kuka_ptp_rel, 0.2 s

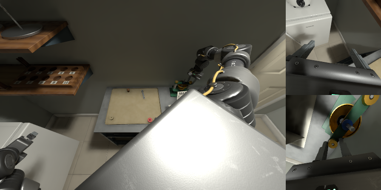R joints 45 82 -75 53 -62 12 149, 289 -786 173, 0 -1 -100, 100 8 0, 35. L joints 12 1 11 135 -27 -102 29, 512 323 338, 69 21 -69, 29 -96 0, 110. Torso joints 944. Base. Head -41 54. Camera 106 -48 811, 45 -38 -81, -65 -76 0

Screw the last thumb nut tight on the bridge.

R: PTP_REL {A1 1.26, A2 0.19, A3 -2.14, A4 0.18, A5 0.76, A6 0.82, A7 -21.51}
L: PTP_REL {A1 0.00, A2 -0.01, A3 -0.04, A4 0.08, A5 -0.03, A6 -0.07, A7 0.05}
